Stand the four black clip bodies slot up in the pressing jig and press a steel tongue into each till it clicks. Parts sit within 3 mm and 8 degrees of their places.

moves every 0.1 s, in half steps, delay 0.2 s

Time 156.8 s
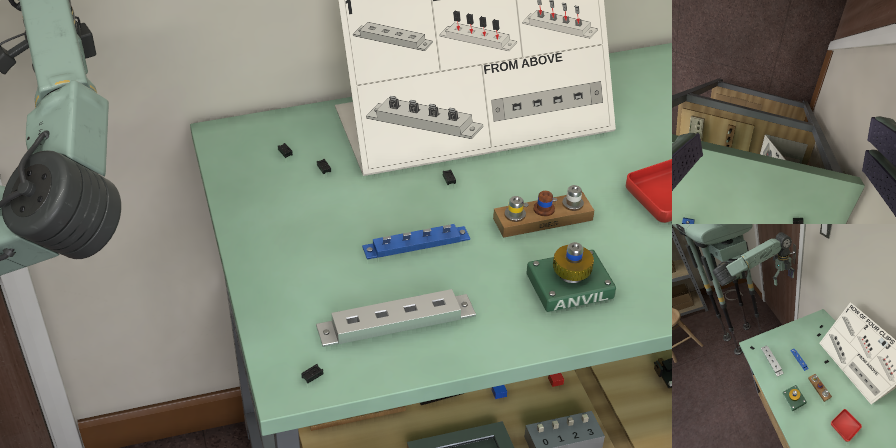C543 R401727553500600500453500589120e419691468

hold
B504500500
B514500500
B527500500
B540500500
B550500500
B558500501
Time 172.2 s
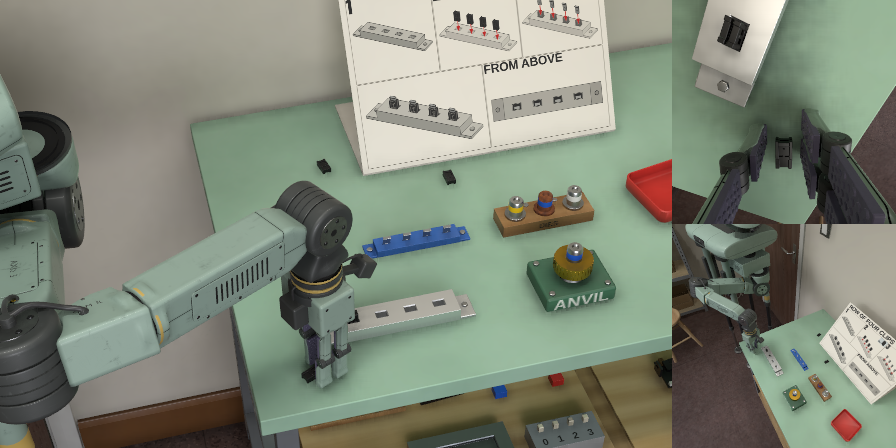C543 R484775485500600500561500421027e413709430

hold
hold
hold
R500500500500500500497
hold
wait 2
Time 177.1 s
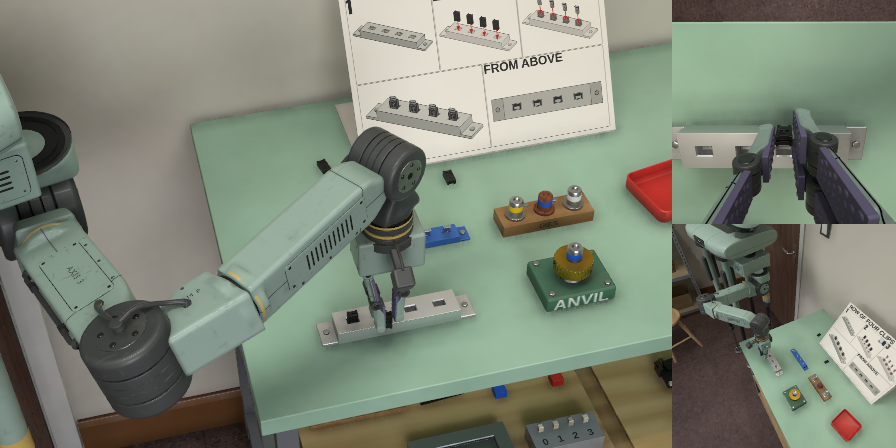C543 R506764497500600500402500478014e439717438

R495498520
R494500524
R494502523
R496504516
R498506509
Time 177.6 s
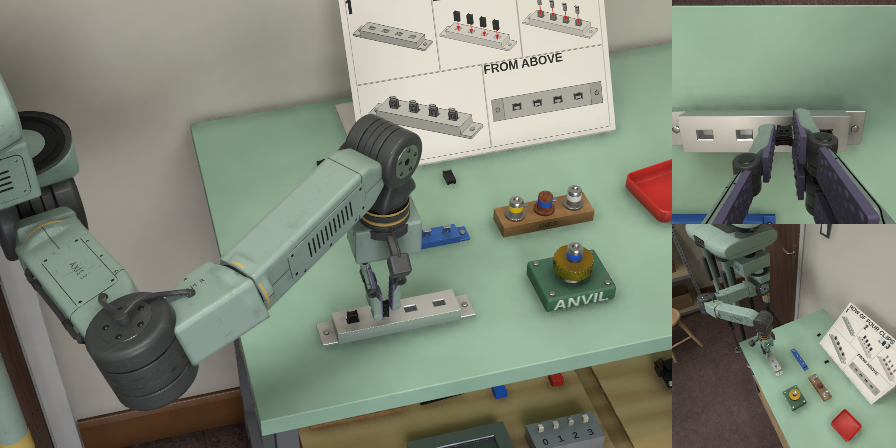C543 R505763502500600500402500478014e441716439

R501508504
R500512500
R500514500
R500514500
R500512500
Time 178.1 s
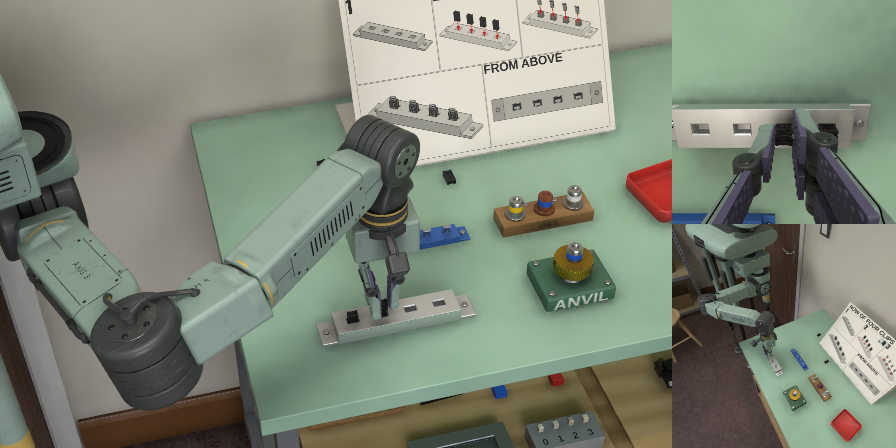C543 R504766503500600500402500478014e442717440

R499510498
hold
hold
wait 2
R500500500500500500510
R500500500500500500507
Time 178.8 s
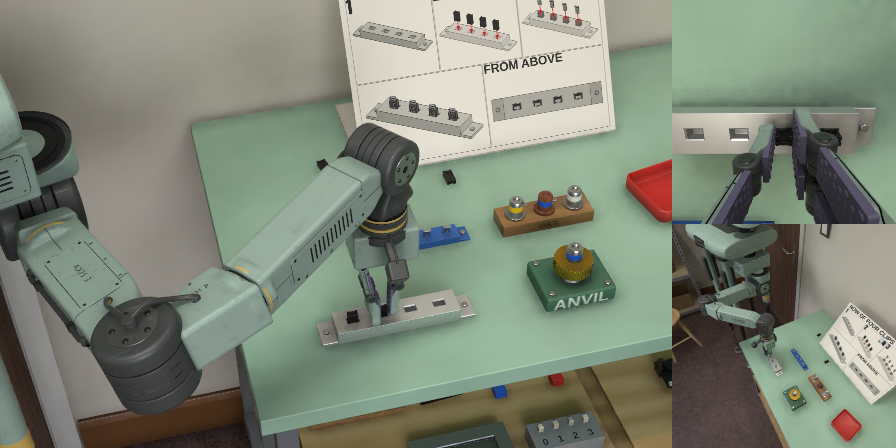C543 R504768503500600500402500478014e441718439

hold
hold
R500492500
R500476500
R505452509500500500507
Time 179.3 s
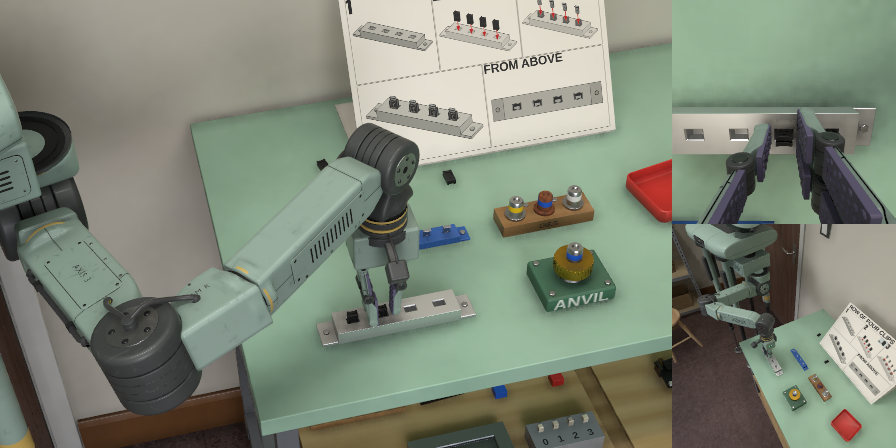C543 R504768503500600500402500478021e441718439

R509428524
R517428551
R528452584e564472559
R537476610
R541494624
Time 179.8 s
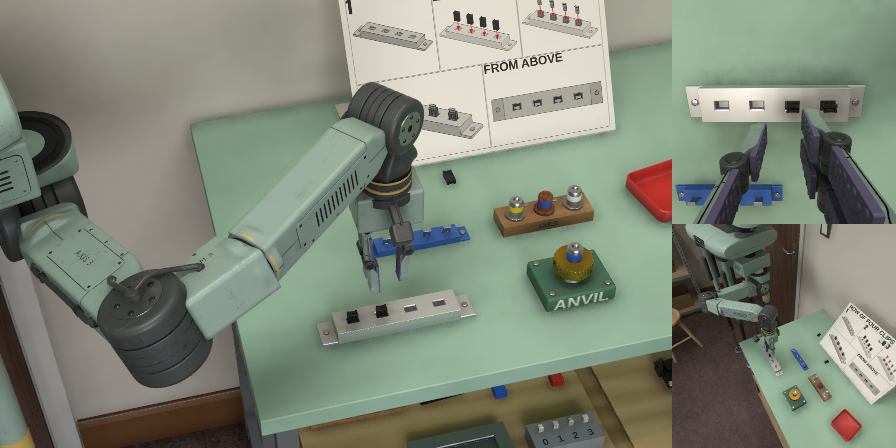C543 R507753511500600500402500478028e450709448

R541498632
R543500631
R543502629
R543504631
R543512629
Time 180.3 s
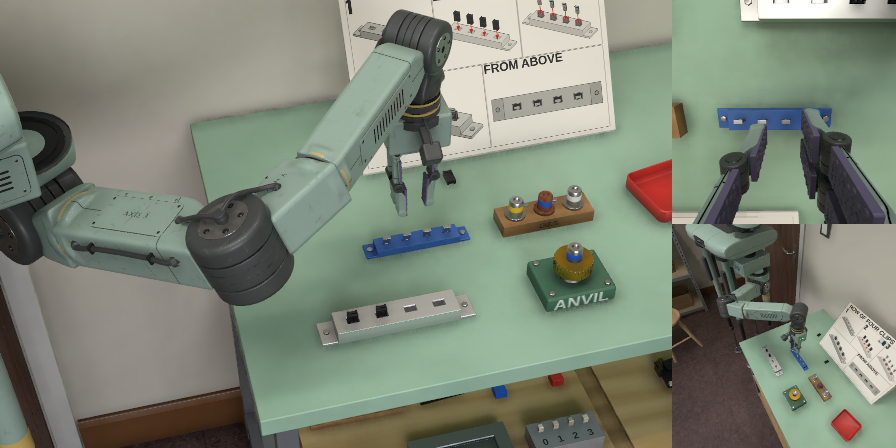C543 R519751545499600500402499478028e471706475

R539524618
R534534598
R526542578
R520540555
R513532532
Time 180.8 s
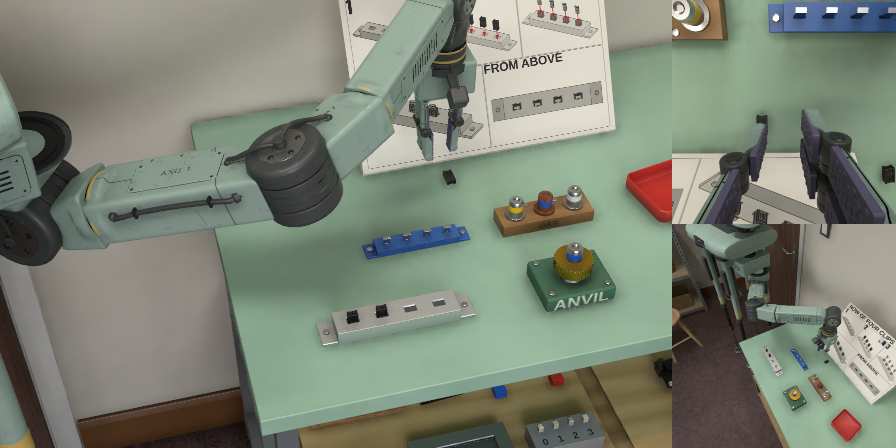C543 R529756576499600500402499478028e481709503

R509520516
hold
R501502502
hold
hold
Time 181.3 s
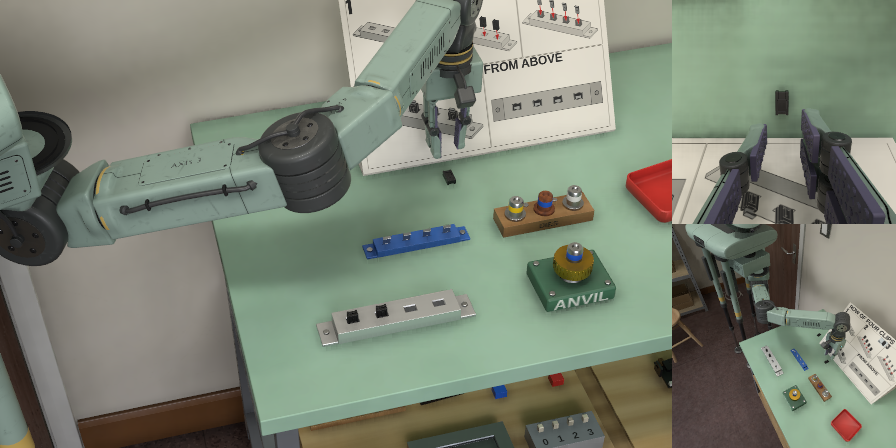C543 R532762583500600500402500478028e482711508

R500512500
R501524502
R501536502
R501540504
R501538502e506526498
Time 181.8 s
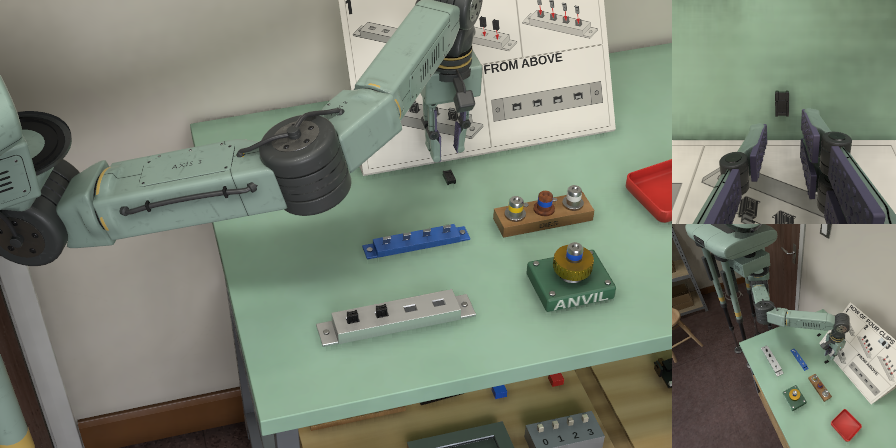C543 R532765583500600500402500478028e482713507

R500532500
R500524500
R502516499
R500508500
hold
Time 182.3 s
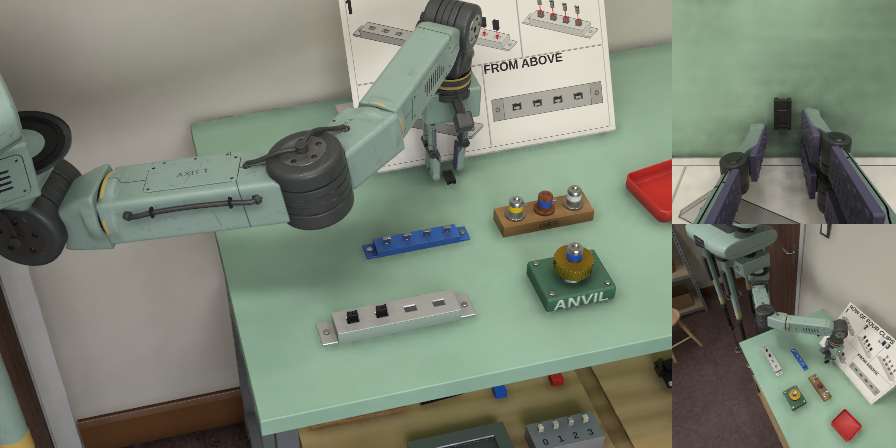C543 R532774583500600500402500478028e483718507

R500500500
R500500500500500500484
hold
R500500500
hold
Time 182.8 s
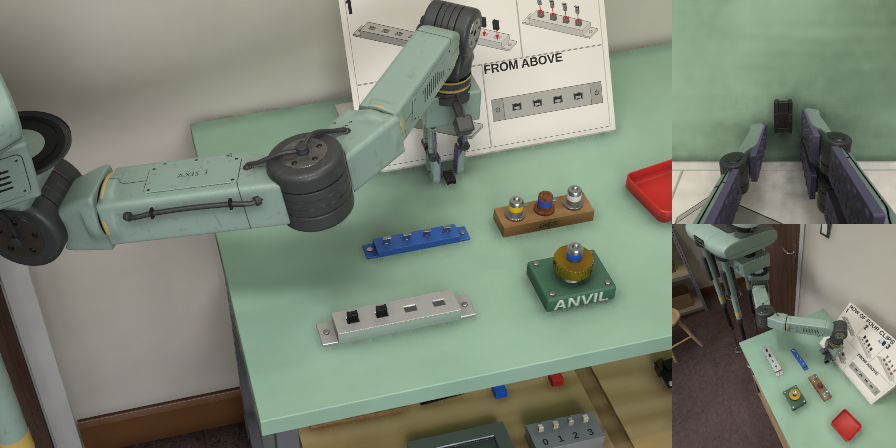C543 R532775583500600500402500478025e483718507

hold
hold
hold
R500500500500500500497
hold
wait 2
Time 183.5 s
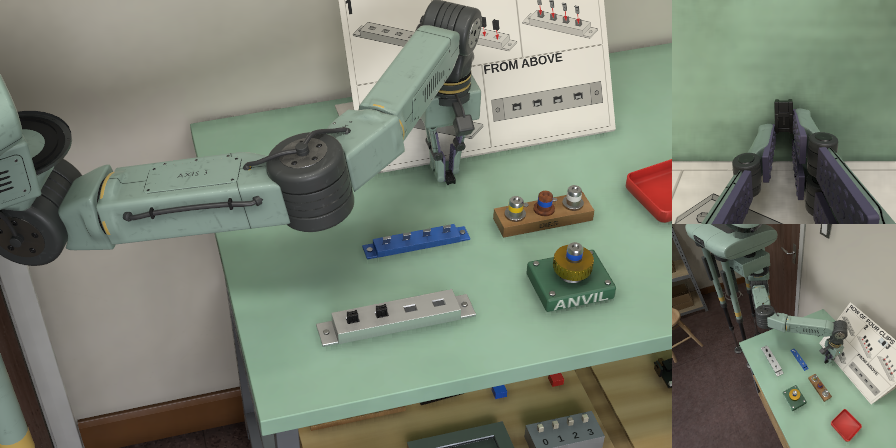C543 R532775583500600500402500478013e483718507

hold
R500484500
R499464498
R498434494502494499500
R498414484504482501500
R492410458507456504500
R487426433510428507500
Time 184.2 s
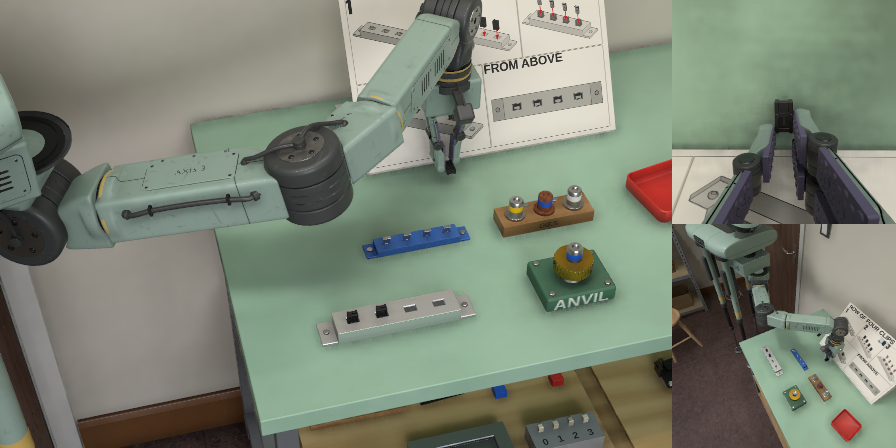C543 R531765582500600501403500474013e482712506

R484454415513412511500
R483482411515406515500e487510433
R484500413511406516500e485502446
R481502410507402519500e485488463
R480500408503404520500e485474475
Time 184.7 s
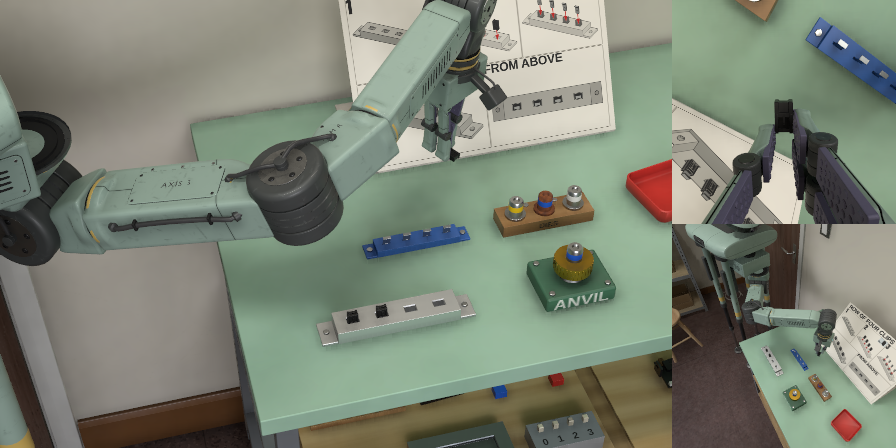C543 R528751563488599509444500417013e478711489

R482500407502404520500e485468483
R483500409497404519500e487474489
R482500407495402520500e485468492
R484500407491404519500e485470490
R484500405486404516500e480470481
